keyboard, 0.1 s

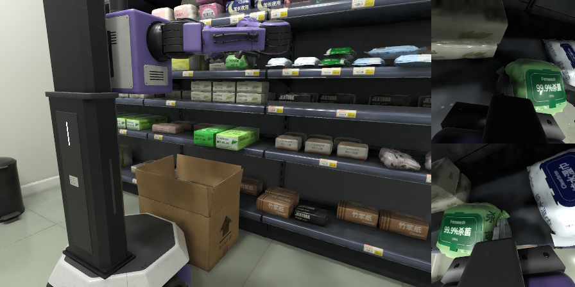R 180 -100 1303, 23 64 73, 87 21 -45, 0. L 80 -101 1392, 70 64 33, 56 -21 -80, 0. Camera 862, 0 23 97, 100 -1 0

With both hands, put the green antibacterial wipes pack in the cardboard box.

R> a8 r4 s13 k1 q1 j1 L> a10 r4 s15 k1 q1 j1
